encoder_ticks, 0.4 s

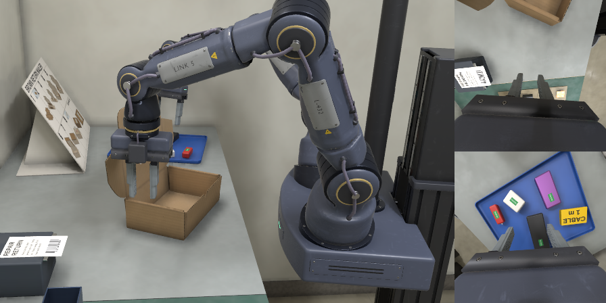R joints 37 46 14 54 -16 75 -94, 549 -481 100, 6 21 -98, 93 -36 -2, 70. L joints 7 22 13 96 -27 67 -73, 463 235 180, 0 0 -100, -100 0 0, 31. Torso joints 486. Base. Camera 241 1164 632, 6 -93 -36, -100 -8 4
2467,2570,2209,2659,1868,2898,980,70,2125,2301,2200,3140,1737,2809,1223,31,486,0,0,2048

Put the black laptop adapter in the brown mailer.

2488,2660,2227,2484,1860,2996,826,70,2125,2300,2200,3141,1737,2809,1223,30,486,0,0,2048
